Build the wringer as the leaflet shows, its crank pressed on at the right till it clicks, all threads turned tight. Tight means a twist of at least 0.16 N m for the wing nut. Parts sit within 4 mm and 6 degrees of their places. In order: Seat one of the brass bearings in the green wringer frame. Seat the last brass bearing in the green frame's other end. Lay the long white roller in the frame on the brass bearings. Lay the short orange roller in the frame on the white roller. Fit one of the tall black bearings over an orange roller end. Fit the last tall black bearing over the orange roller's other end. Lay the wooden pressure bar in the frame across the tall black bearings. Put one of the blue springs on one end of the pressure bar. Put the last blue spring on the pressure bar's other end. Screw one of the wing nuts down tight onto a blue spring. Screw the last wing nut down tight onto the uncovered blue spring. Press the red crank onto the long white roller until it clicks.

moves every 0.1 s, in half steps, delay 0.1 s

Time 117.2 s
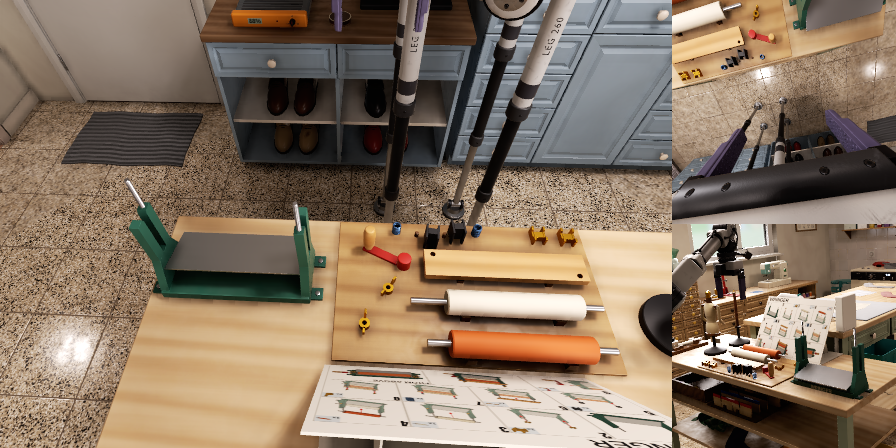C553 R513588407500600500400500506110e496572485

hold
B500498496
B501491487
B503482474
B504473462
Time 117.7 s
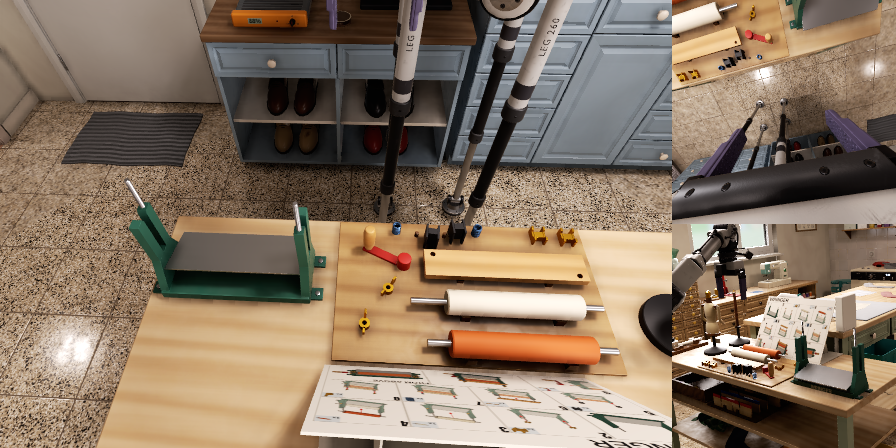C553 R509588408500600500400500508110e494572486

B505467452
B505463445
B505461442
B505461442
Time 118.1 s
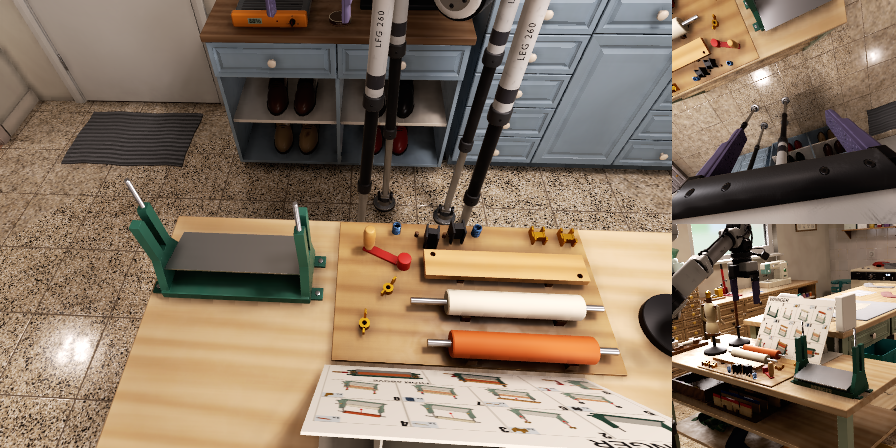C553 R482588418500600500402500522110e480572496

B505464447
B504469454
B503476464
B502484476
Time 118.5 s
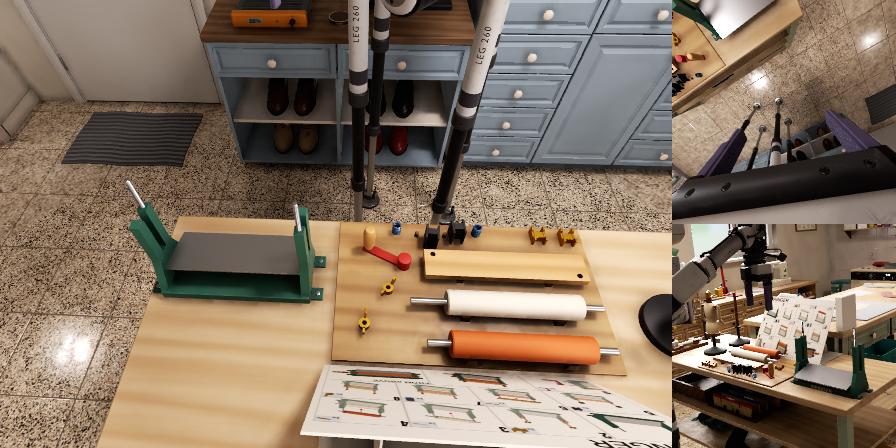C553 R455588432500600500406500535110e464572511

hold
hold
hold
hold
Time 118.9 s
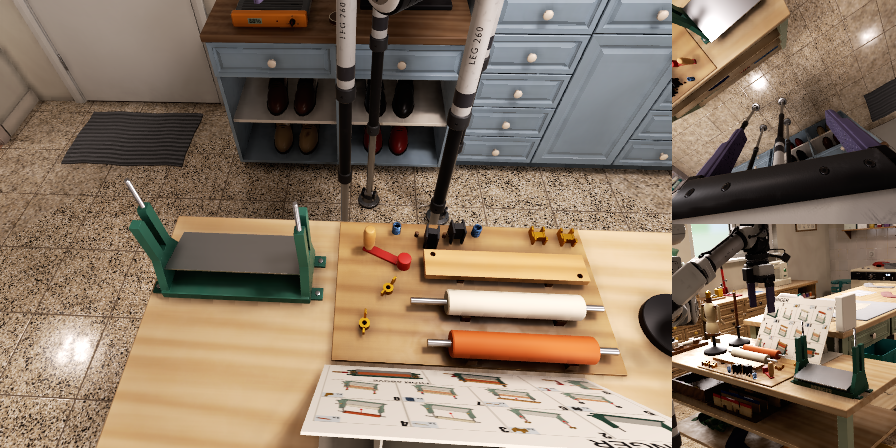C553 R451588435500600500408500538110e460572515

hold
hold
hold
R511494488498500501460
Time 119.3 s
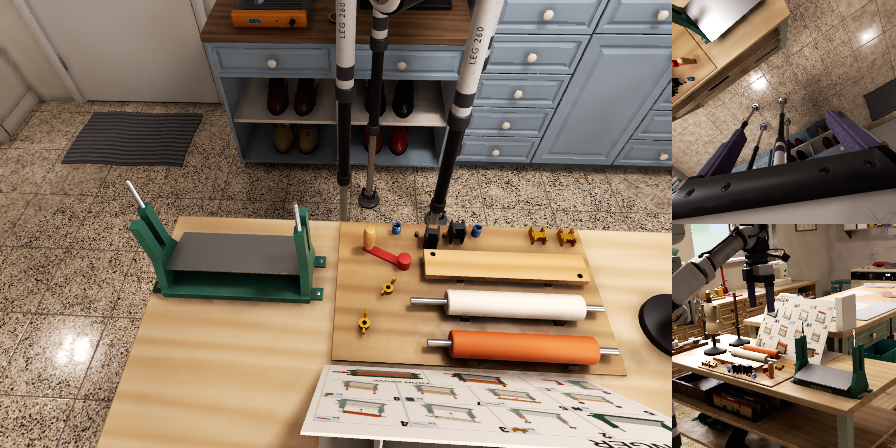C553 R451588435500600500407500538110e460572515

R525488474496498501460e506466495
R548480448494496502460e514430488
R566474430491496502500e512416477
R578472419490494503500e497426460
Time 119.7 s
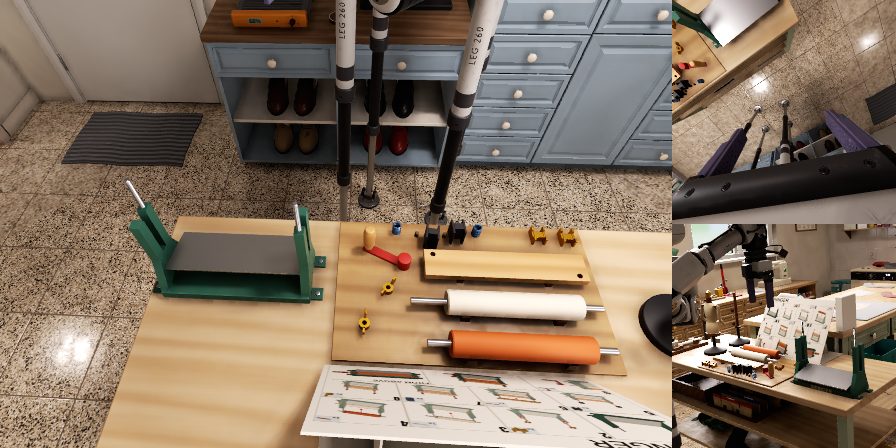C553 R457586428499600498407500537102e461565514

R583474416487494503460e481448448
R586480416487494503462e464468433
R590486417487494503500e455478420
R593490421486492502500e442494402
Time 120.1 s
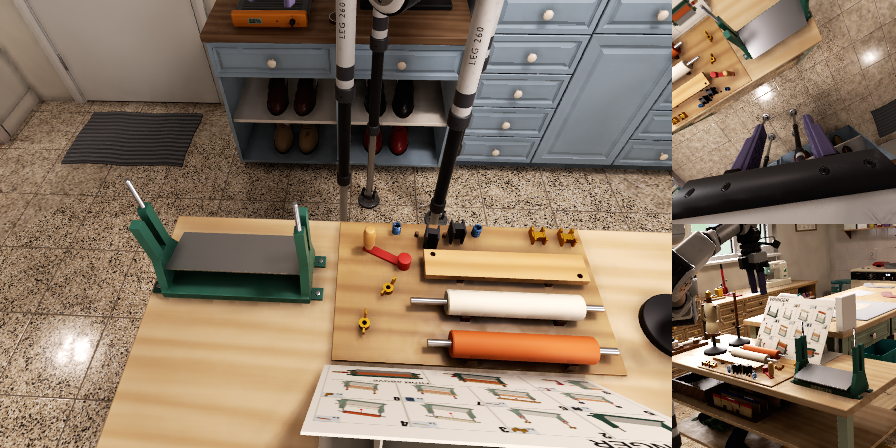C553 R474581412496599490406500533044e458552504

R595496424486492502500e444494392
R596504425486494502500e447498377
R599510428487494503500e456496366
R600516432486492502500e474488372
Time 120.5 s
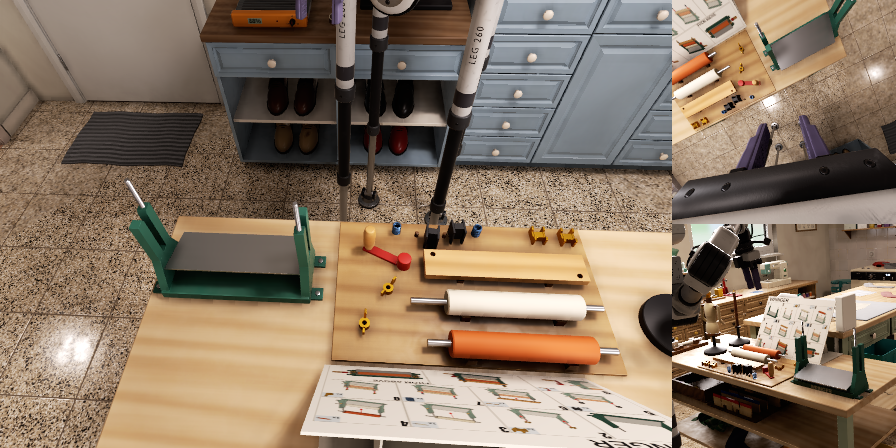C553 R493581397494598481404500529042e448550482

R600522435486492502500e484488368
R600530441486494502500e490500353
R602538444486494502500e497514337
R602546450486492502500e512518339
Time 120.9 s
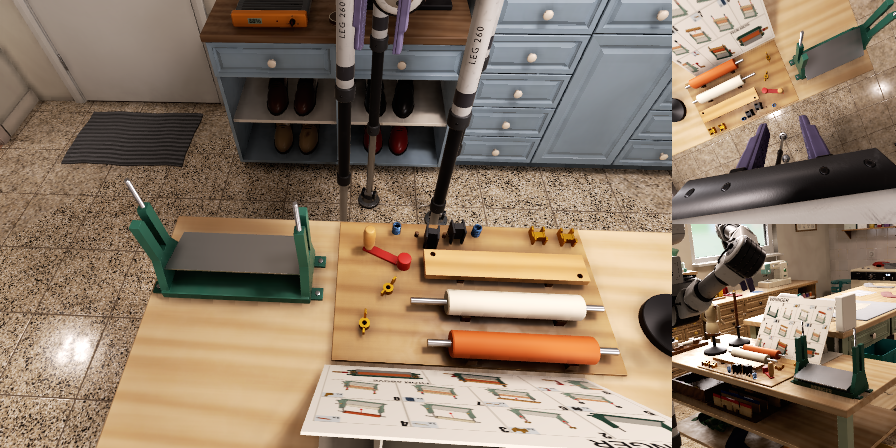C553 R514586384493596472403500524042e444548454

R601550455486492502500e530512348
R598554461486494502500e543520347
R598558463487494503500e555522350
R596566468489494502500e566528359
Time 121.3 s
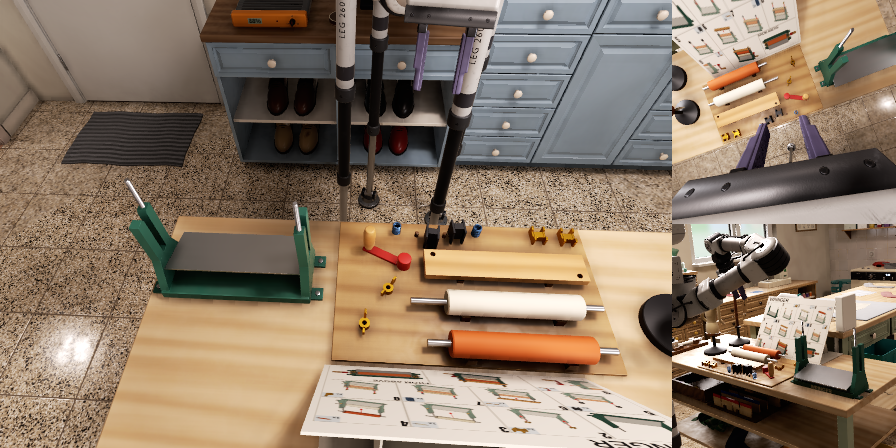C553 R534596376493592462402500519042e449551422

R594568472489494502500e574514381
R593572476487494500500e582520390
R591576480486494502500e590528393
R588580485489494502500
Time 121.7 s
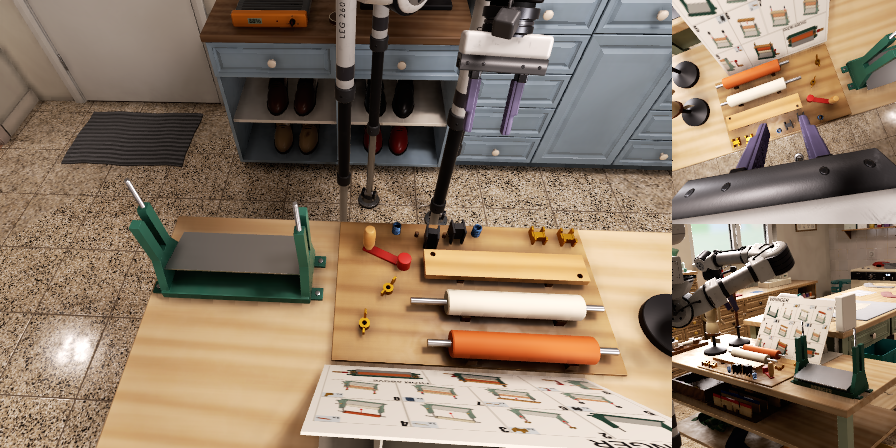C553 R553610370494589455401500515042e464554396

R586582490489494502500
R583584492489494502500
R580588498490494501500
R577592500490494501500
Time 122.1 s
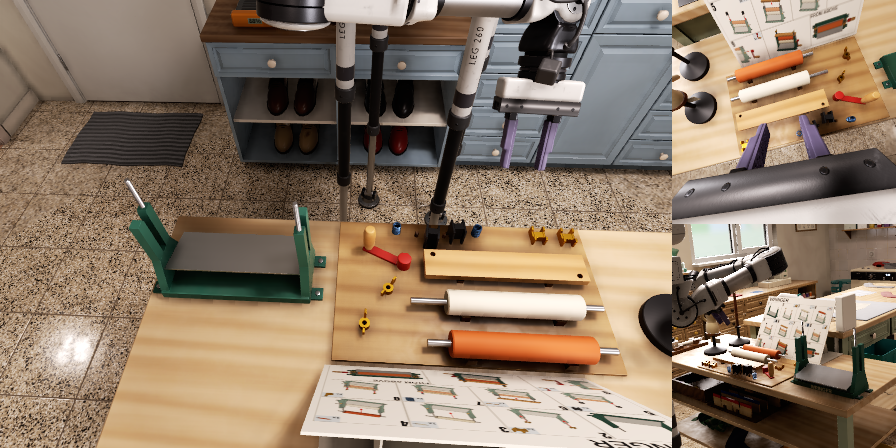C553 R570627369494585447401500511042e485559378

R574592503490494501500e607546450
R572594507490494501500e611542460
R567596508492496499500e610536471
R562598510493496501500e605548478
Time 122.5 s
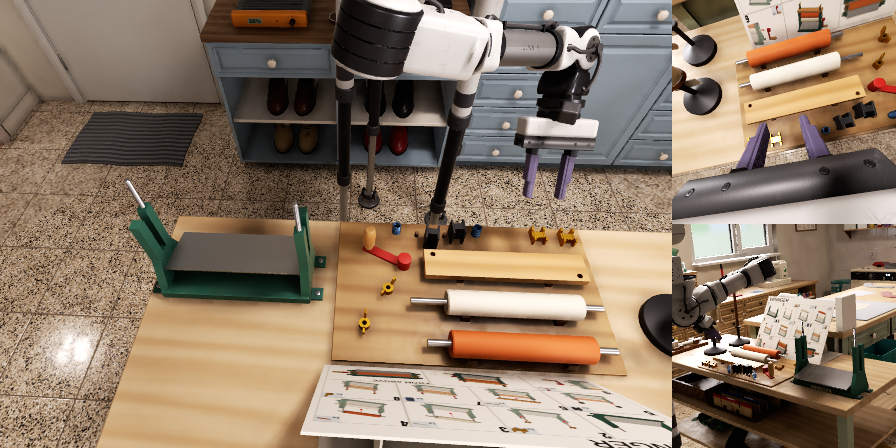C553 R585646370496581442400500507042e508567368

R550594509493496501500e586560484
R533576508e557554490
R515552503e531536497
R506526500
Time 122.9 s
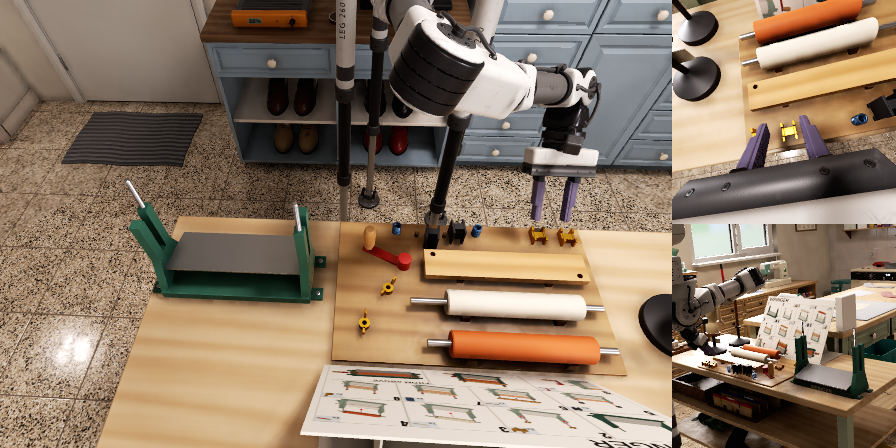C553 R594663371497579438400500505042e526578364

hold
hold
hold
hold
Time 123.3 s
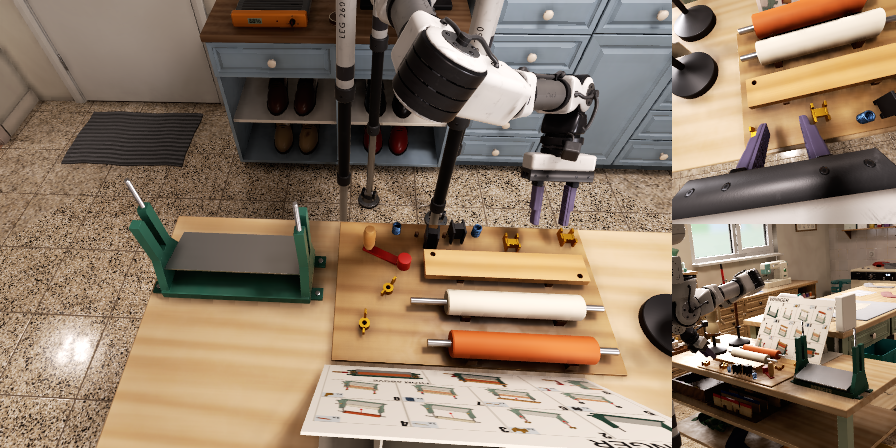C553 R595666371497579438400500505042e528580364

hold
R485500497
R466500495500502500500
R440500488
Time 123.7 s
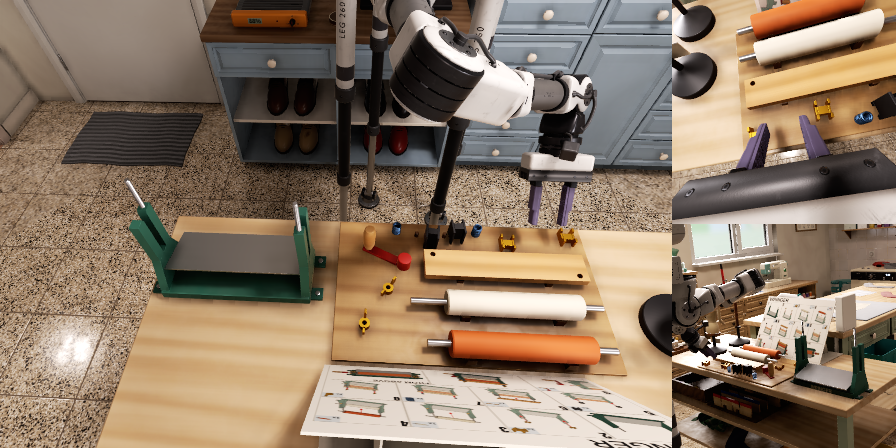C553 R593665371497579438400500505042e527580364

R423500484500504500500e429480506
R432500485e431476506
R451498489500504500500e457484508
R478500495
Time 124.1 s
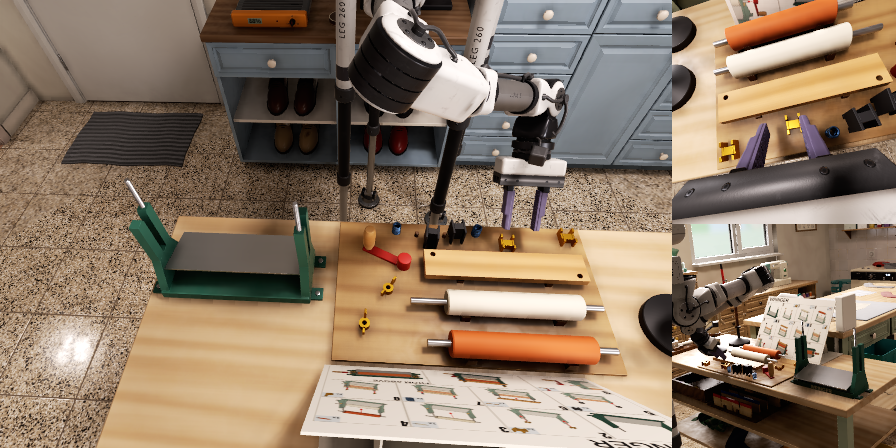C553 R579665368496579439400500507042e514576365

R492500499
hold
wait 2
R499510498500502500500
R497522500500504500500
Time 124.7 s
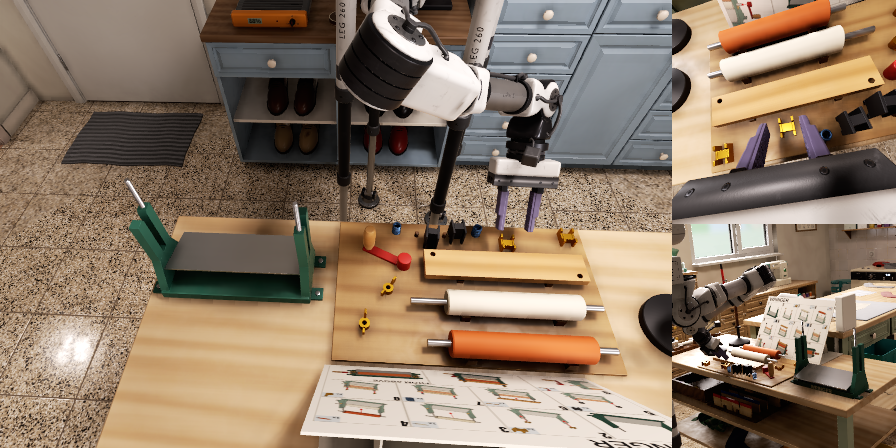C553 R578665368495579439400500508042e511576365

R497538500500504500500
R498546501e515534495
R500542500e512524495
R500530500
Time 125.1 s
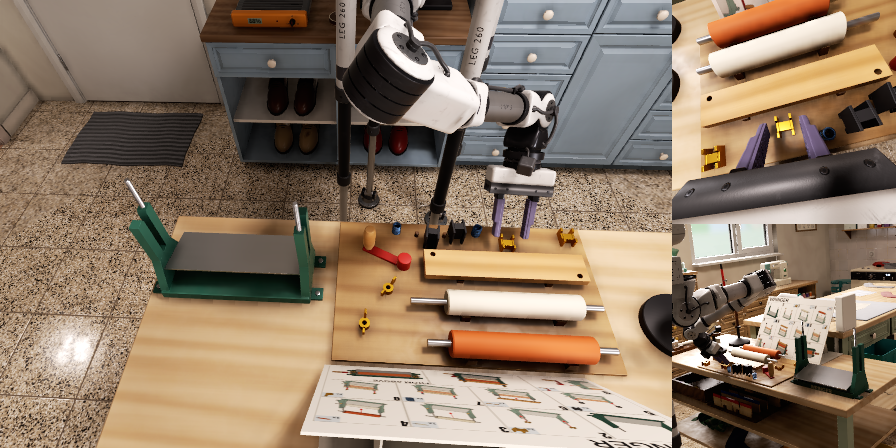C553 R577672368494579439401500511042e513581364

R500516500
hold
hold
R500500500500500500475
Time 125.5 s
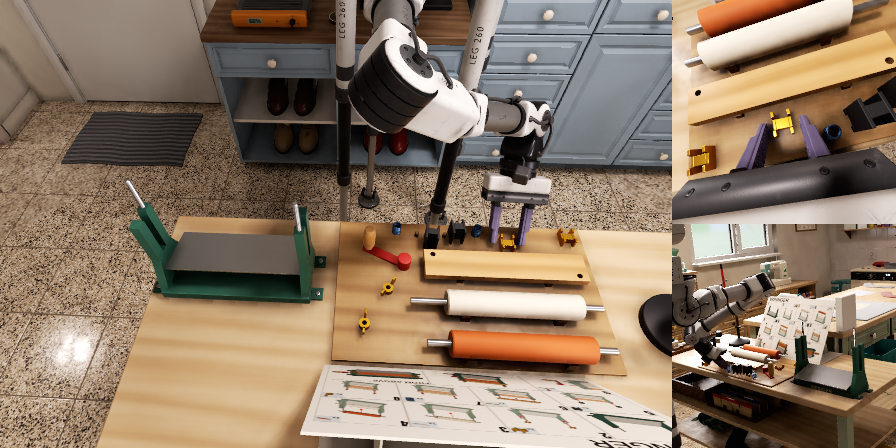C553 R577676368494579439401500510042e514584364

hold
hold
hold
hold
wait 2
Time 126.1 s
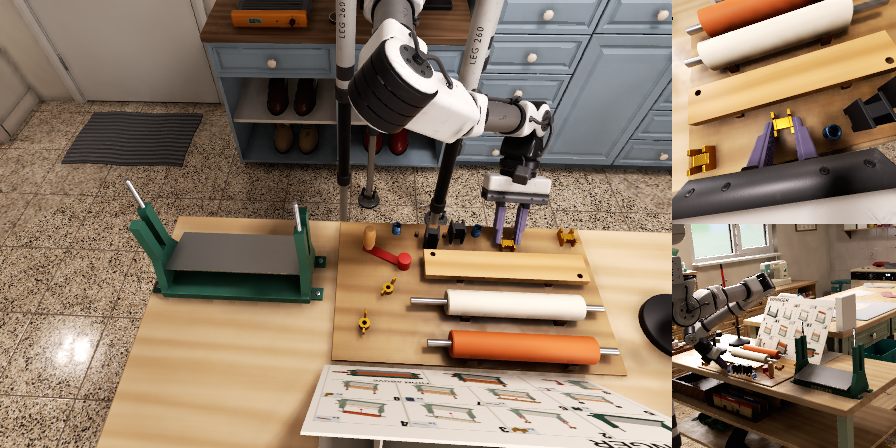C553 R577676368494579439401500510025e514584364

hold
R500482500500500500491
R499460498
R489430491e472444511
R476410484e450422519
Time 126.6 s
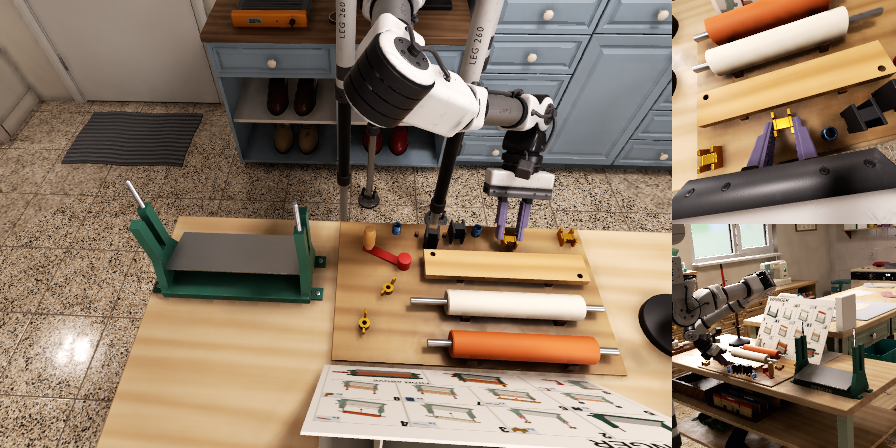C553 R577671368494579439401500510025e513582364

R457402471e422410532
R443406462e395434543
R431414454e374462553
R427418452e365488561
